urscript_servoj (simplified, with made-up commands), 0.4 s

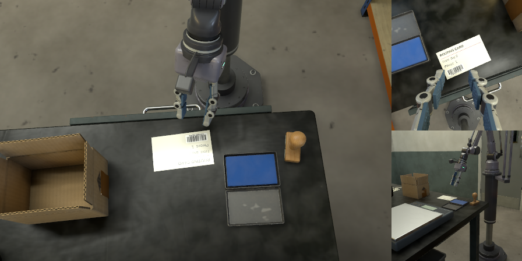R joints -37 18 147 -6 64 -166, 375 256 102, 40 18 -90, 41 -91 0, 40. Camera 547 470 751, -21 -27 -94, -67 74 -6
servoj([-0.6489, 0.3107, 2.5695, -0.1075, 1.1245, -2.8887])
rq_move(160)

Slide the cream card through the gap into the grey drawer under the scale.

servoj([-0.6202, 0.4445, 2.6016, -0.0978, 1.1323, -2.9133])
